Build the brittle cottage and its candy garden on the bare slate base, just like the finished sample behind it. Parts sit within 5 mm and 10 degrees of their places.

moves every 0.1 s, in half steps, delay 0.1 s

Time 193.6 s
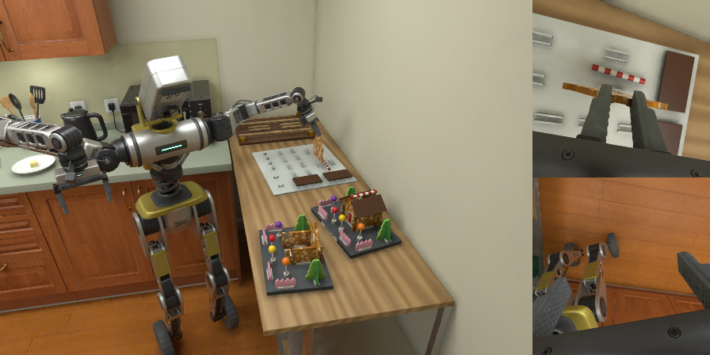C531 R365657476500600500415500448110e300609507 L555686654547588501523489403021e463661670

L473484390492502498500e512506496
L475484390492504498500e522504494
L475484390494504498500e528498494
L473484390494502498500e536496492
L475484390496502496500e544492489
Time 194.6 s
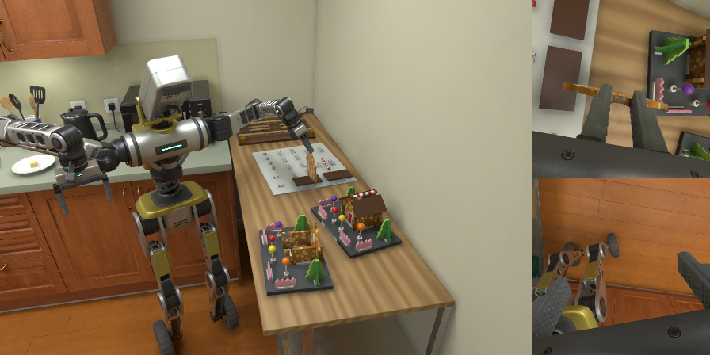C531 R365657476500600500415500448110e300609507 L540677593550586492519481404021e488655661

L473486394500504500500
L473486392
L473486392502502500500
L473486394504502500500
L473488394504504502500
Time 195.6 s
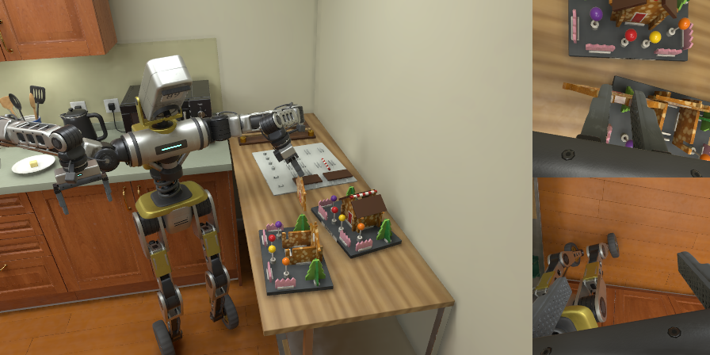C531 R365657476500600500415500448110e300609507 L525671535547588497514489402021e523641602

L471492394506504502500e487444388
L471492394508504502500e475436394
L471496394508504504500e463436396
L473500396506502504500e457454399
L477508406506502502500e459482407
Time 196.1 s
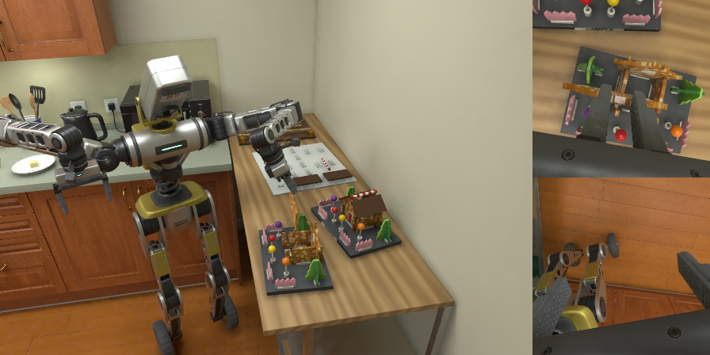C531 R365657476500600500415500448110e300609507 L517670505545589503513497401021e516625572

L479518420506504502500e463500420
L487526450
L494528478
L500518494
L500506500
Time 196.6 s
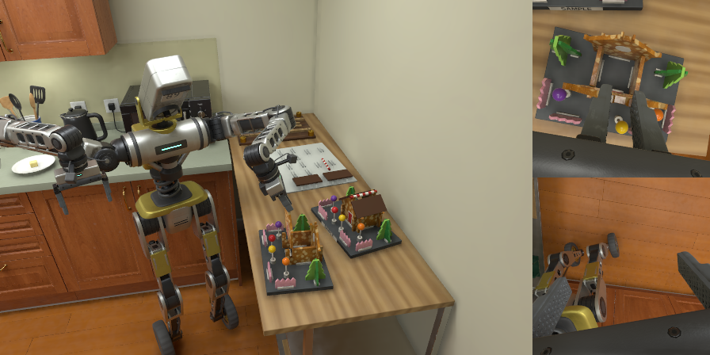C531 R365657476500600500415500448110e300609507 L514675493544590504511499401021e511627560

hold
hold
L498502500500500502500
L498504500
L498506500500500502500
L500508500
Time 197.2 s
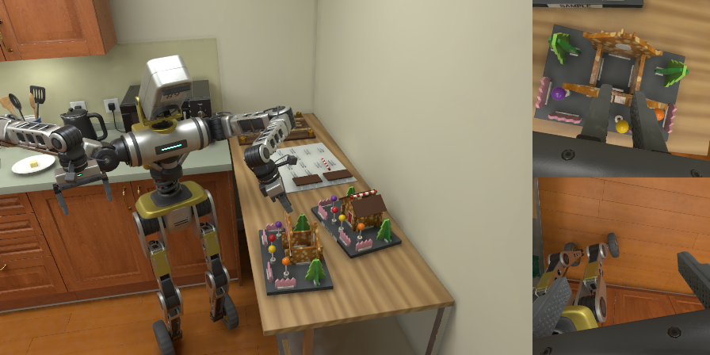C531 R365657476500600500415500448110e300609507 L514676493543590504511500401021e511627560

L500514500
L500522500
L500538500
L500556502
L502570504502500500508
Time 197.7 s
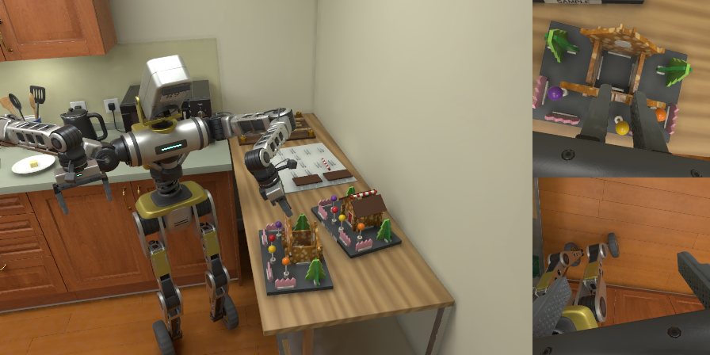C531 R365657476500600500415500448110e300609507 L514681493543590504511499401022e512630560

L500574500
L502552502
L504540504
L506538502500500506500
L510536502
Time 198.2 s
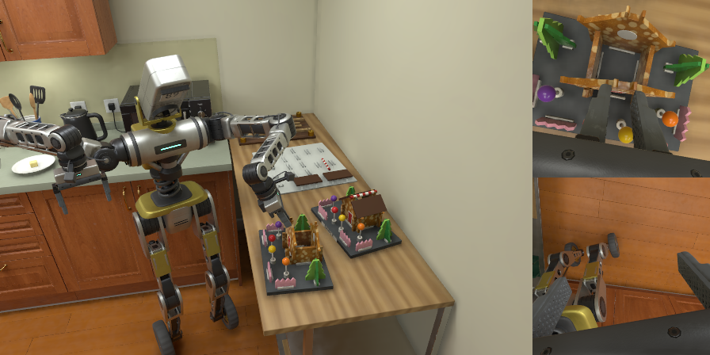C531 R365657476500600500415500448110e300609507 L513690493545589504511499401021e512634559

L510530500500500506508
hold
L510528498500502504508
L510524498500500502508
L502500500500500500508
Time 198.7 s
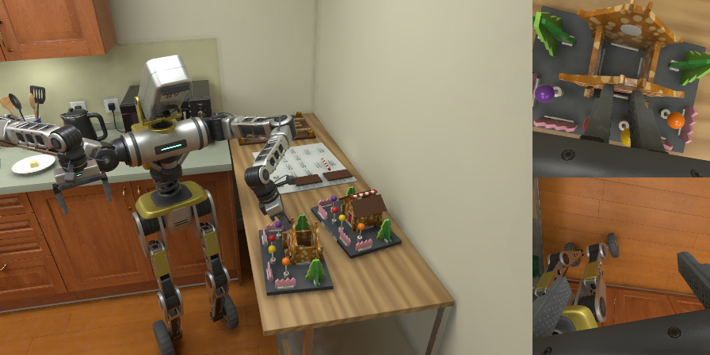C531 R365657476500600500415500448110e300609507 L514695493542591505511500401016e513636559

L498496502500500498508
L502498500500500500508
L504502498500500500508
L502500500500500500508
L500500500500500500508
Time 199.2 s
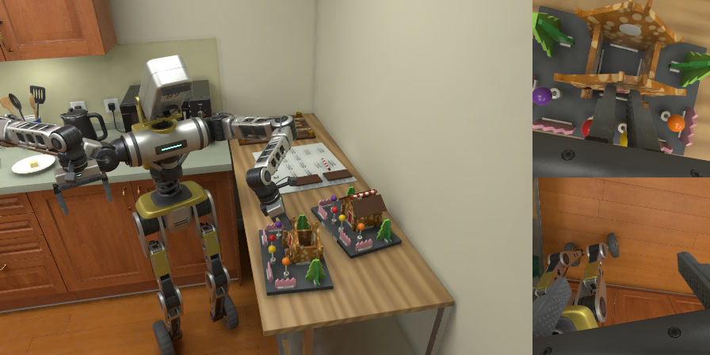C531 R365657476500600500415500448110e300609507 L514694493542591505511500401011e512636559

L500500500500500500508
L500500500500500500508
L500500500500500500508
L500500500500500500508
L500500500500500500508
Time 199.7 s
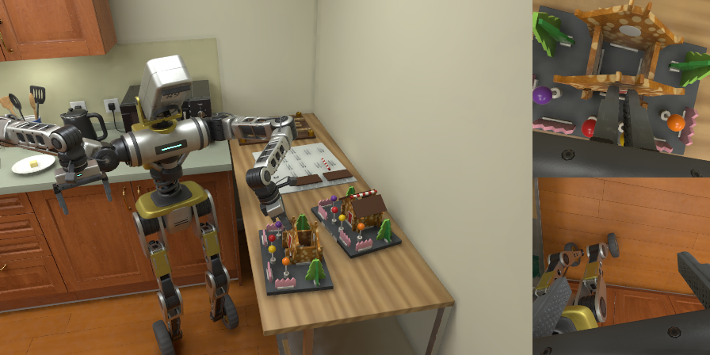C531 R365657476500600500415500448110e300609507 L514694494542591505511500401006e512636559

L500500500500500500508
L500500500500500500510
L494498500500500500506
L486494498500500500521
L486480500498498504500
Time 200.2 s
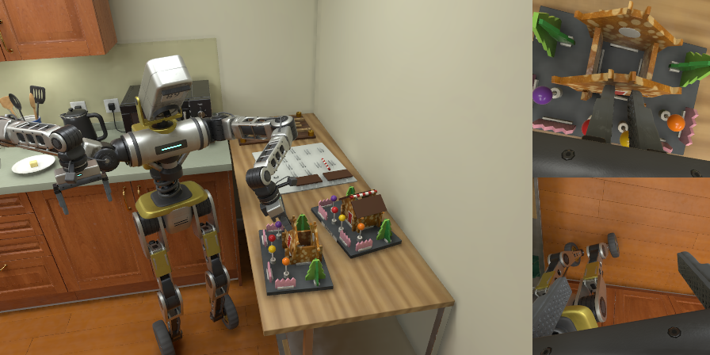C531 R365657476500600500415500448110e300609507 L513694494542591505511500401016e512636559

L494464504496494508500
L510452508494488510500
L524450510494486514500
L534462510496488512500
L538482510496492510500
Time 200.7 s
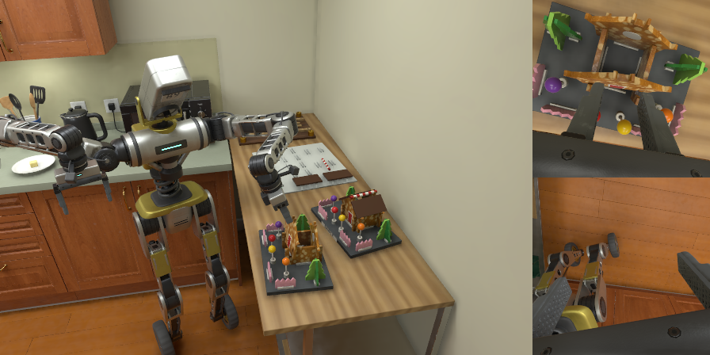C531 R365657476500600500415500448110e300609507 L515683495533594504520497402036e514632564

L526494506
L510498502498498502500
hold
hold
hold
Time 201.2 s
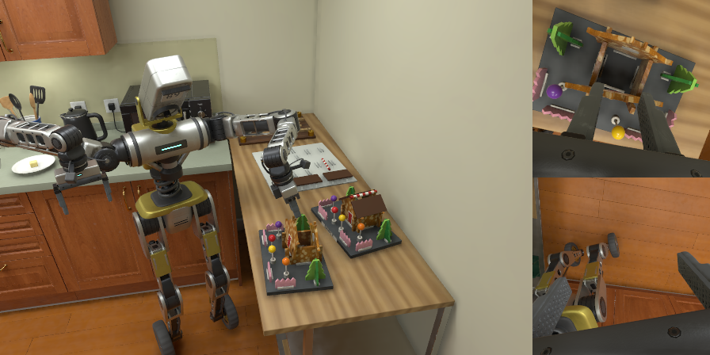C531 R365657476500600500415500448110e300609507 L520681496530595503523496403036e515632566

hold
hold
L498502502
hold
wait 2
L500508498
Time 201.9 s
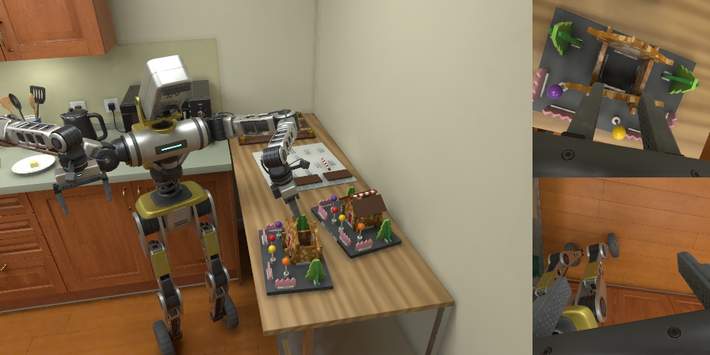C531 R365657476500600500415500448110e300609507 L519682496530595503523496403036e515632566

L500518498500500502500
L500524498
L498524498
L498518498
L498510498
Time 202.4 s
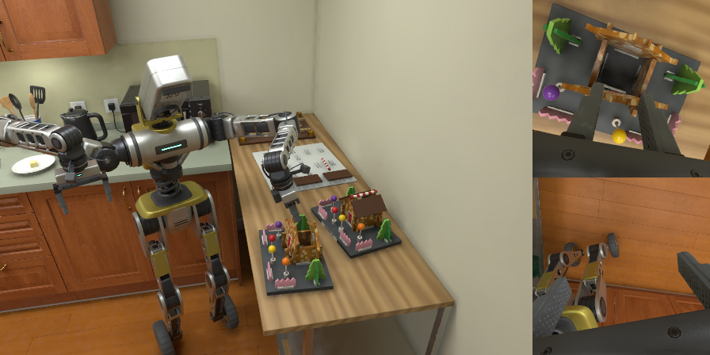C531 R365657476500600500415500448110e300609507 L519687496529596503523496403036e515635565

hold
hold
L500500500500500500497
hold
L500500500500500500497
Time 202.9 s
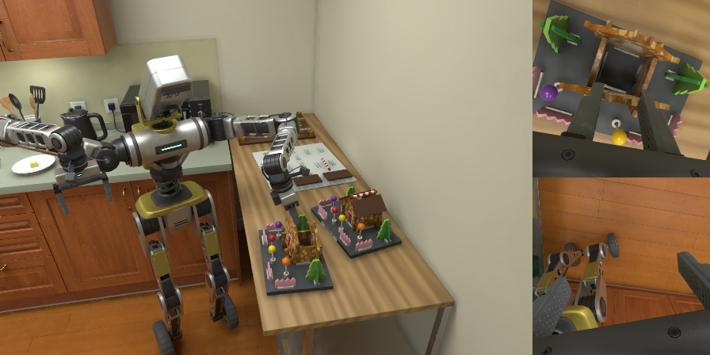C531 R365657476500600500415500448110e300609507 L519688496529596503523496403033e515635565

hold
L500500500500500500497
hold
L500500500500500500497
hold
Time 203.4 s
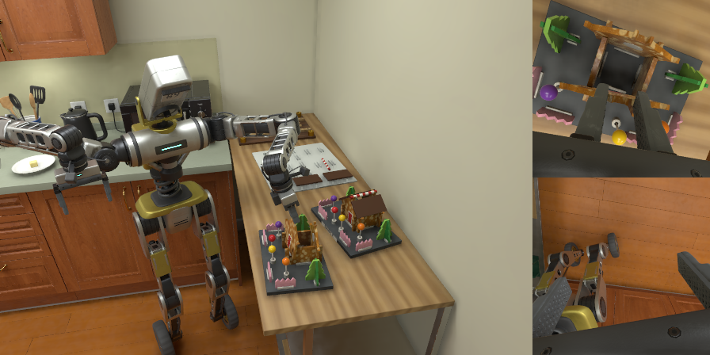C531 R365657476500600500415500448110e300609507 L519688496529596503523496403024e515635565

L500500500500500500497
hold
L500500500500500500497
hold
hold
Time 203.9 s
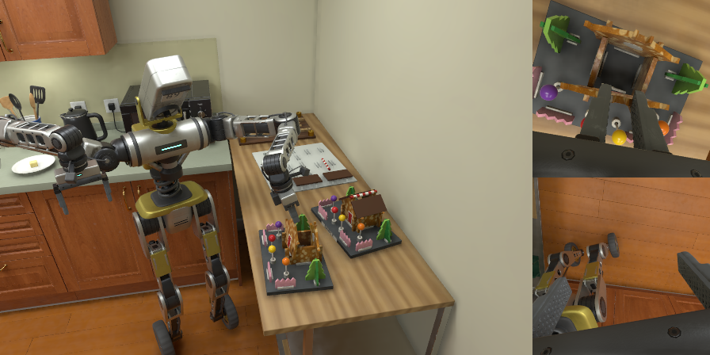C531 R365657476500600500415500448110e300609507 L519688496529596503523496403021e515635565

hold
L500504500
L500506500
L500500500500502500500
L498492498502504496500
L490486494506508490500
L480482490508512484500
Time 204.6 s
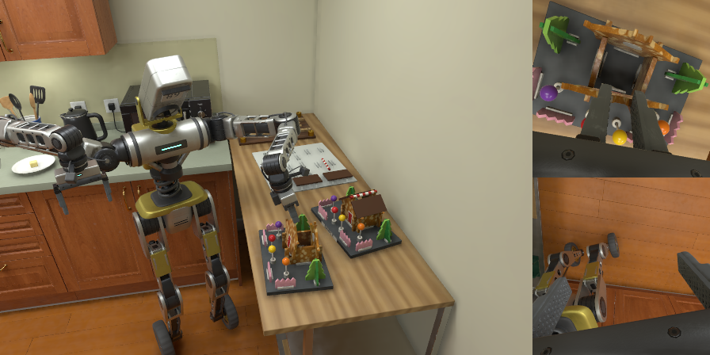C531 R365657476500600500415500448110e300609507 L519687495531595504521497402021e515634564

L478486488506514482500
L482490490506514484500
L490494494504508490500
hold
hold
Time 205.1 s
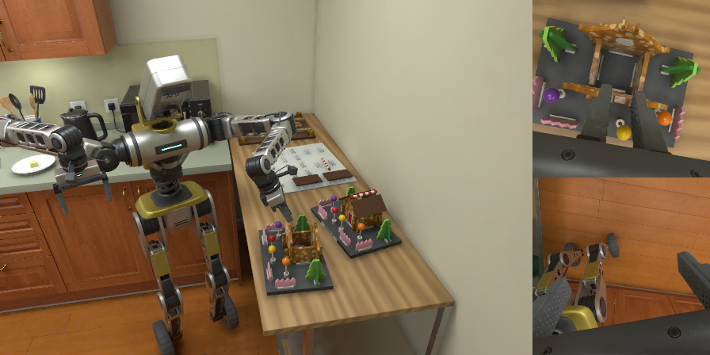C531 R365657476500600500415500448110e300609507 L514684493544590505511500401021e512632559

hold
hold
L500502500
L500506502502498500500
L500510502
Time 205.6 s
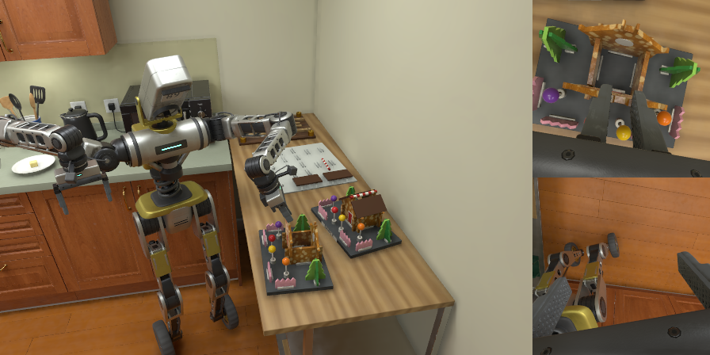C531 R365657476500600500415500448110e300609507 L514685493543590505511501401021e512632559

L500512500
L500514500
L500512500
L500508500
hold
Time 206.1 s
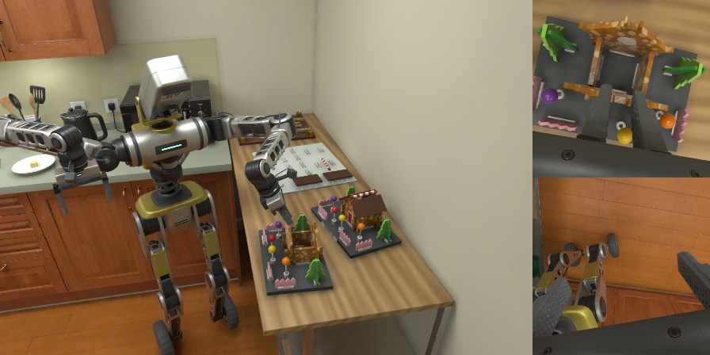C531 R365657476500600500415500448110e300609507 L514688493544590506512501401021e512634559

hold
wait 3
L500498500
L500496500
hold
hold
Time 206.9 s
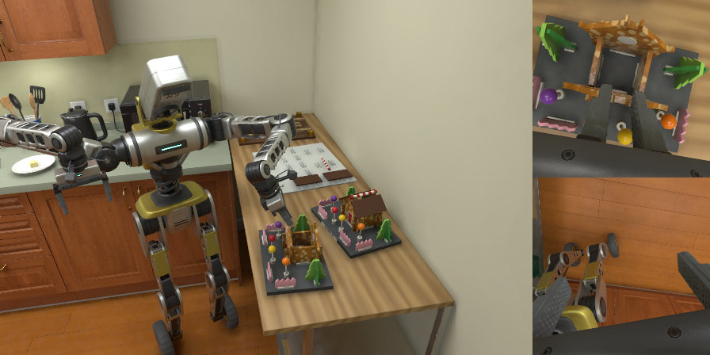C531 R365657476500600500415500448110e300609507 L514688493543590506512501401021e512634559

hold
L500506500500498500500
L500512502
L498518502500498500500
L498518502
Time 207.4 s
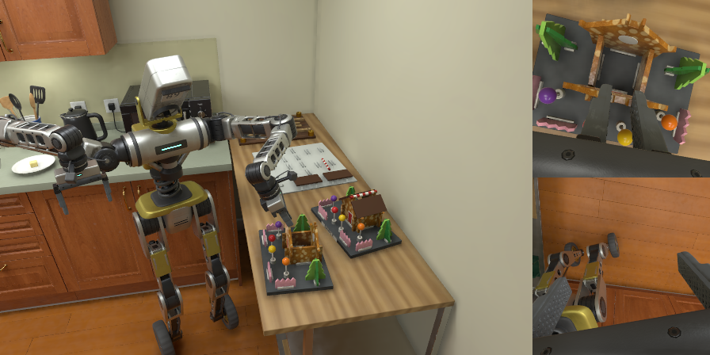C531 R365657476500600500415500448110e300609507 L514690493543590506513501401021e512635559

L498518500
L498516500
L500512500
L500506500
hold
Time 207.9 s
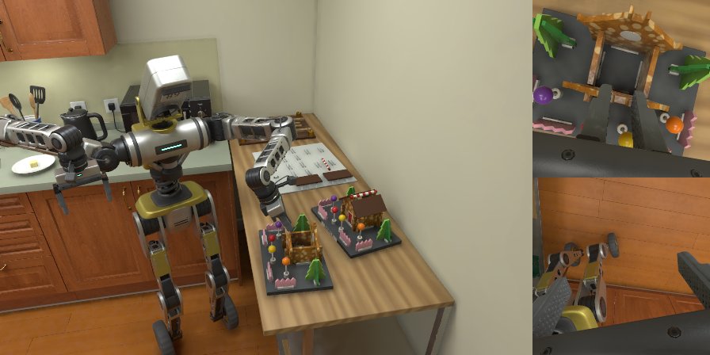C531 R365657476500600500415500448110e300609507 L514694494543590506513501401021e512636558

hold
L500502500500500500515
hold
hold
hold
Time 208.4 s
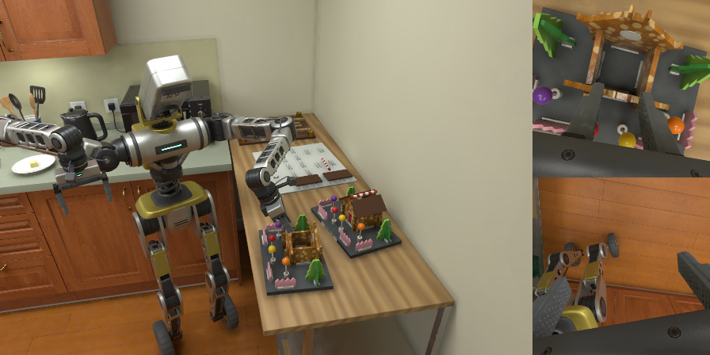C531 R365657476500600500415500448110e300609507 L514694494543590506513501401036e512637558

L500496500
L500482500
L500468500
L500464500
L500468500
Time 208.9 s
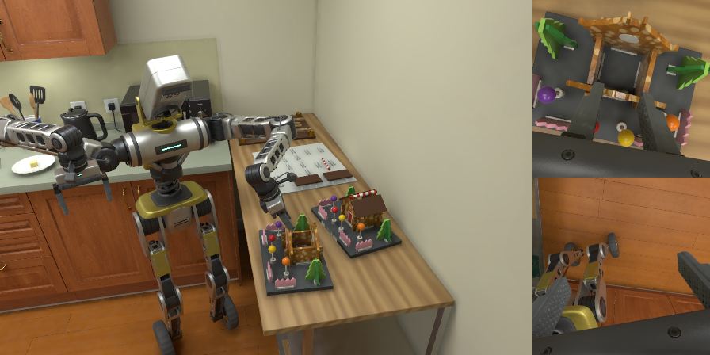C531 R365657476500600500415500448110e300609507 L514688494543590506513501401036e512634559

L500482500
hold
hold
hold
B504500496
B517500484
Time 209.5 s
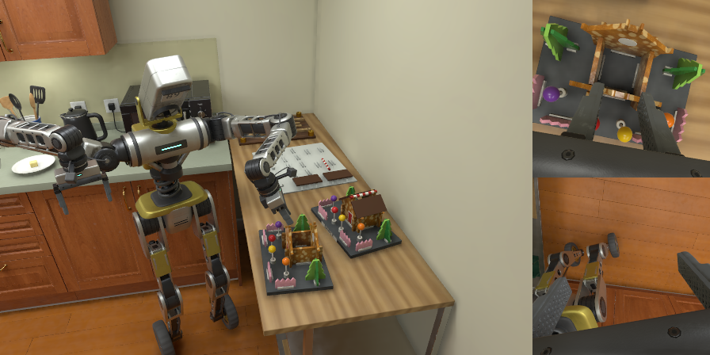C531 R365657476500600500415500448110e300609507 L514686493543590506513501401036e512633558

B531499469
L502504492 B538499462
R500502496 L500502494 B535499466
B522499479
hold
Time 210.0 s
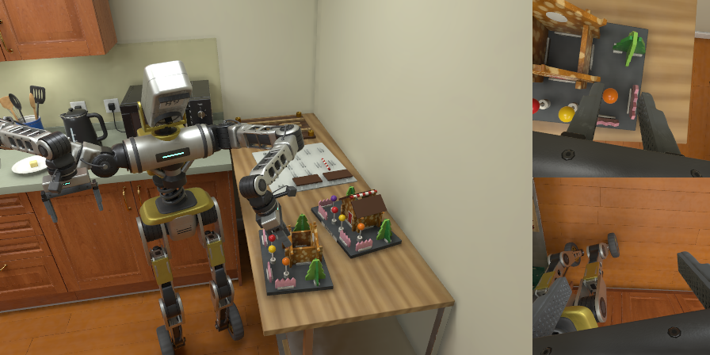C531 R362657464500600500409500458110e301609503 L511686464544590502501501400036e516633530

L500496506
R500498502
hold
L500502498
hold
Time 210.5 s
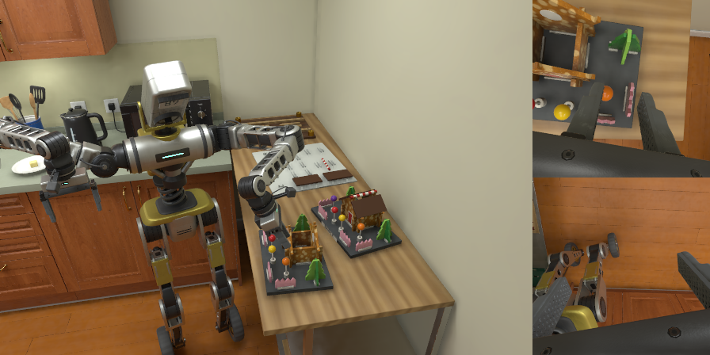C531 R361657465500600500409500458110e301609504 L511686466544590501502501400036e516633531

R500500502
hold
hold
hold
L502494512500500500540
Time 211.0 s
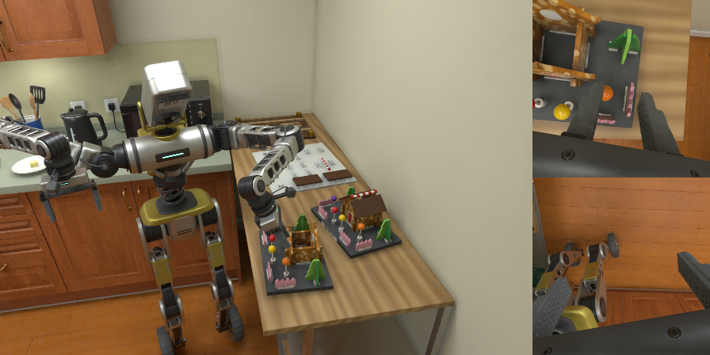C531 R361657465500600500409500458110e301609504 L511686466544590501502501400036e516633531

L506488528500500502540
L511494554498498508527
L517504580498496512500
L519510596498496516500
L519514604498496518500
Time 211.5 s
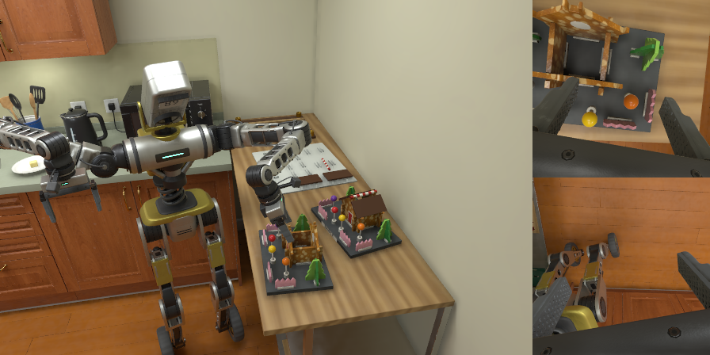C531 R361657465500600500409500458110e301609503 L515686483536593501503499400084e526634547

L519516606498494518500
L519516604498494518500
L521518604498494520500
L521520606498494520500
L519520606498496518500
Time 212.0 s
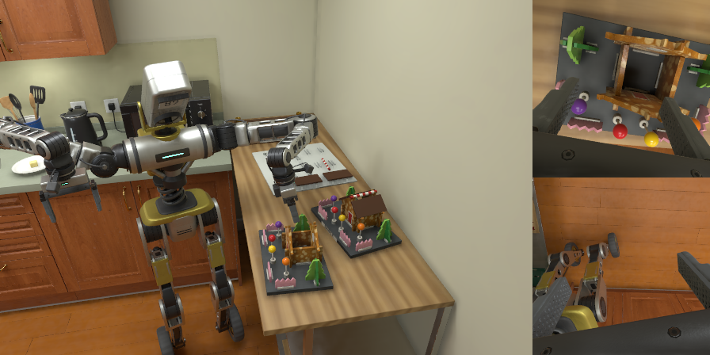C531 R361657465500600500409500458110e300609503 L520690512519598499509497400084e533642580

L519518604498496518500
L519518604498494518500
L519520604498494520500
L521520604498496520500e445540611
L521520604498496518500e439540601
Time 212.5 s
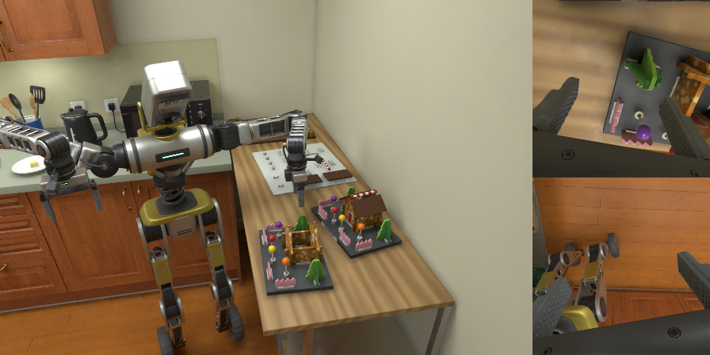C531 R361657465500600500409500458110e301609503 L526696543500600496514496401084e523651614

L519520604498494518500
L519518606500494518500
L519520604498496518500
L521520602498496518500e435500559
L521520604498494518500e443478547
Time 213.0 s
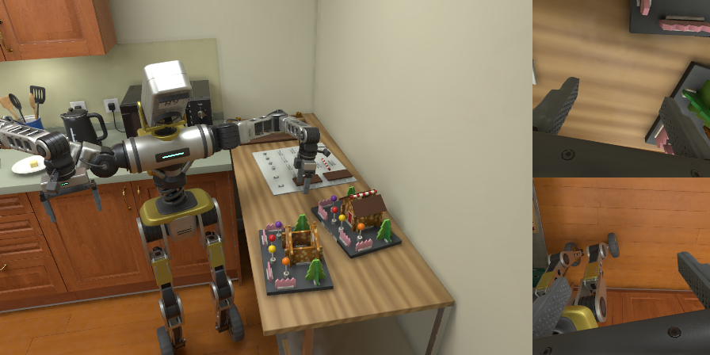C531 R361657465500600500409500458110e300609503 L531701569484599494519497402084e504657635

L521518604498494518500e448476539
L519520604498496518500e456470531
L519520602498496518500e472470518
L521520602498496518500e482468512
L521520602498496518500e492470504
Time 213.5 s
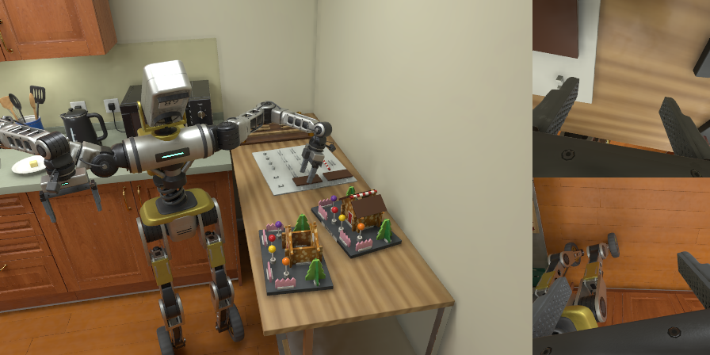C531 R361657465500600500409500458110e300609503 L537706598467594490524498403084e494649642

L519520596498496516500e502466498
L517520584500496514500
L513518560500498508500
L508516536
L504510516500500500500
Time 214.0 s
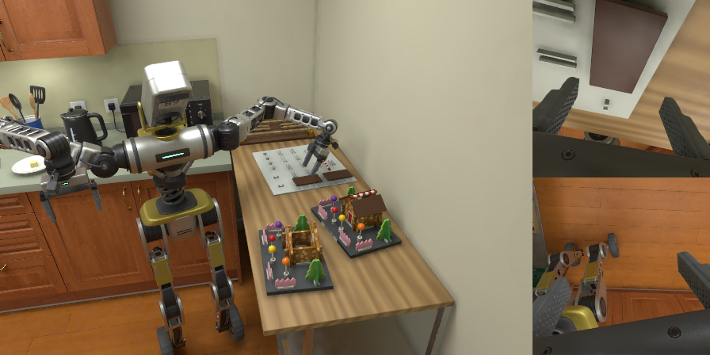C531 R361657465500600500409500458110e301609504 L541712617458590488527499404084e496645641

hold
L500500500
L500500500502500500500
L500502500
L502518500
L502536502
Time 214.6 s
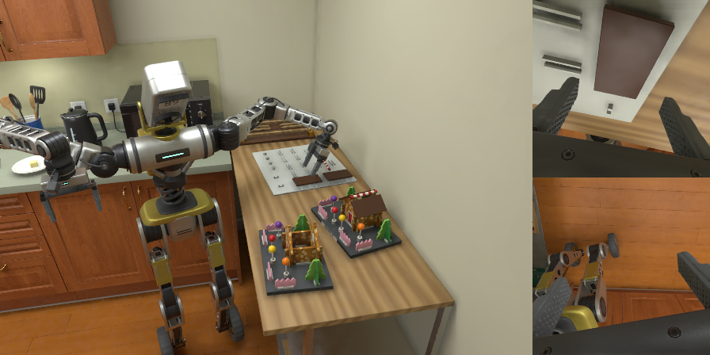C531 R361657465500600500409500458110e301609504 L541713618458590488527500404084e496646641

L502544502
L500544500500502498500
L500536500e506516498
Re500500502 L500528500e504516498
L500518500
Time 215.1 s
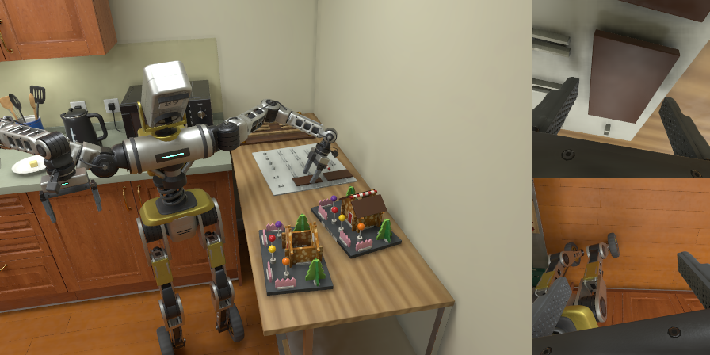C531 R361657465500600500409500458110e301609504 L541724618458590489526500403084e498649640

L500510500
hold
hold
L500500500500500500478
hold
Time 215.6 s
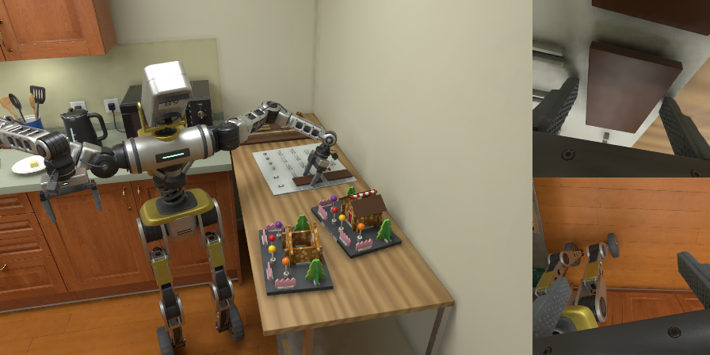C531 R361657465500600500409500458110e301609504 L541725618458590489526500403083e498650639

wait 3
L500500500500500500496
hold
hold
L500486500
L500472494
L496470476
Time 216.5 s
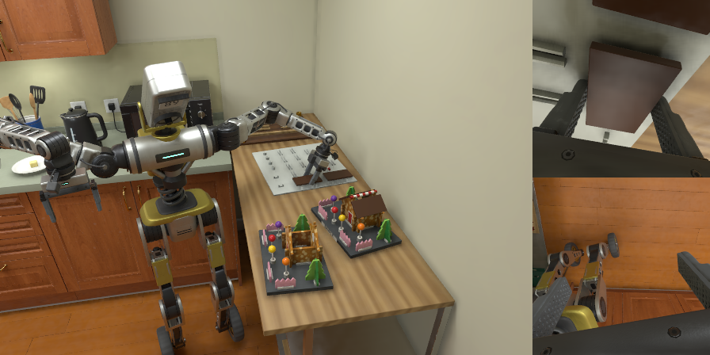C531 R361657465500600500409500458110e301609504 L541723618459590489526500403065e498649640

L491472454498500500500
L487472426490502500500e498502502
L485470406484504498500e498510502
L485468396480504496500e504512498
L483468394480504496500e504510498
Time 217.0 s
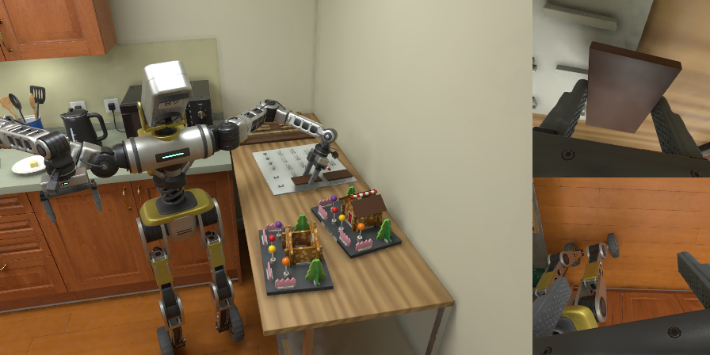C531 R361657465500600500409500458110e301609504 L538715600460590482524492403065e497649640

L483468394480504496500e510510494
L485468394478504498500e516512490
L483470394478504498500e524510484
L483470392480504496500e528510480
L483470392480504496500e530510478
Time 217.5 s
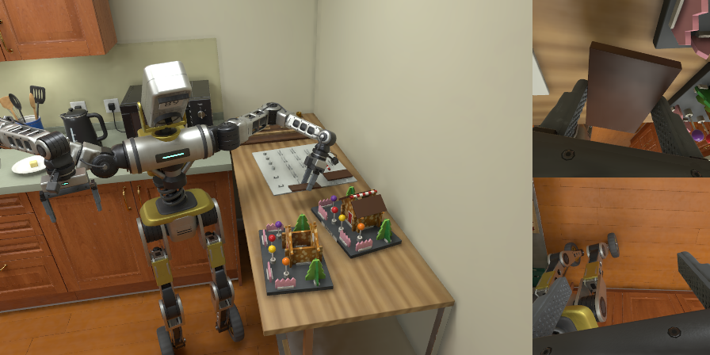C531 R361657465500600500409500458110e301609504 L533707571461586467519473406065e503652637

L483472392478504496500e532512474
L483472394478504496500
L485472394480504496500
L483474394480504496500
L483474392480504496500
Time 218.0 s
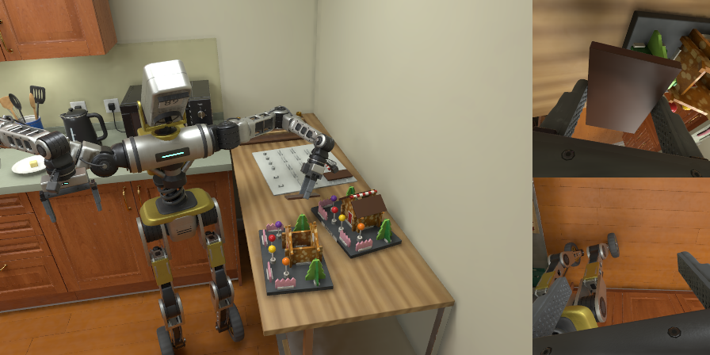C531 R361657465500600500409500458110e300608504 L529699541463580453514455412065e513652627

L485476392478504496500e543500447
L485480394478504496500e541498445
L487488400482504496500e537494446
L489498412484502496500
L493508440488502498500
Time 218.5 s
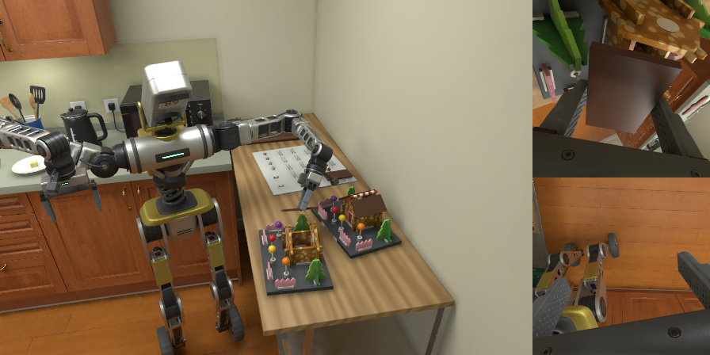C531 R361657465500600500409500458110e301609504 L524694512463571440509439421065e524651612

L498518470
L502514490
hold
hold
L500500500
hold
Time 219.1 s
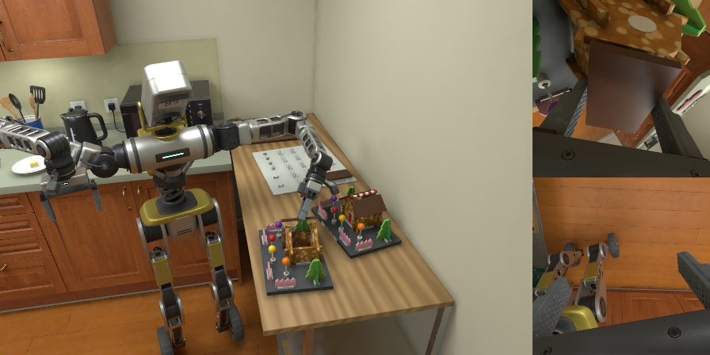C531 R361657465500600500409500458110e301609504 L524697506463569438508436424065e526650609

L500502500
L502508498
L502514496
L502520494
L502520494
L502516494
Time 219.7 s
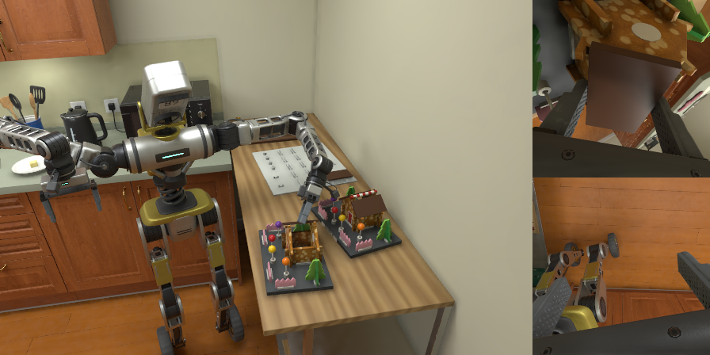C531 R361657465500600500409500458110e301609504 L524701504463569438508436424065e527650607

L500508496
L500504498
L500502500
hold
hold
hold
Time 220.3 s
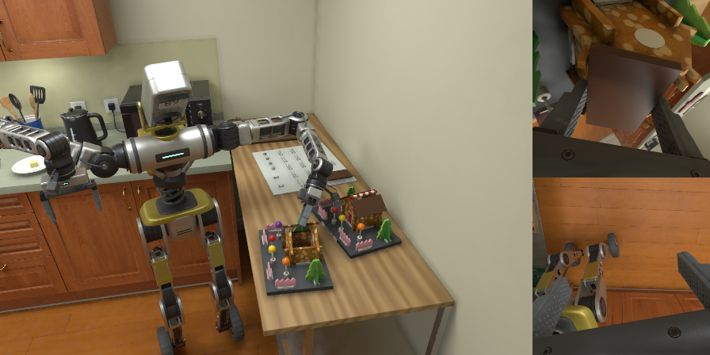C531 R361657465500600500409500458110e301609504 L524702504463569438508436424065e527650607

L500502500502500500513
hold
hold
hold
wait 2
L500482506
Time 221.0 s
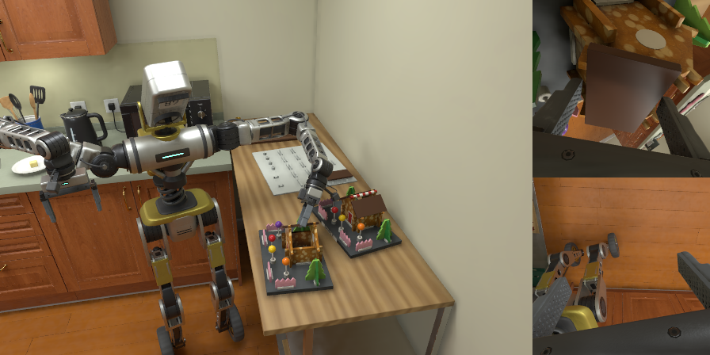C531 R361657465500600500409500458110e301609504 L524702504463570438508436423078e527650606

L500466514
L506460534502498498500
L515462554504498494500
L529476578512494488500
L541490595518490484506
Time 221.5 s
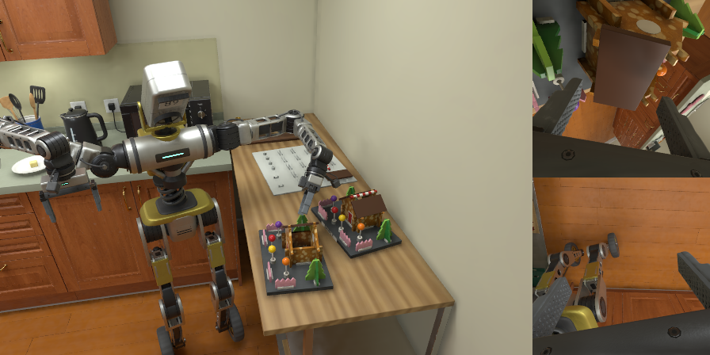C531 R361657465500600500409500458110e301609504 L528693516468574441507439421078e521651617

L545502603520488484500e457516557
L547508605520488482500e455518553
L549510605522488482500
L547512605522490482500
L547516605522490482500
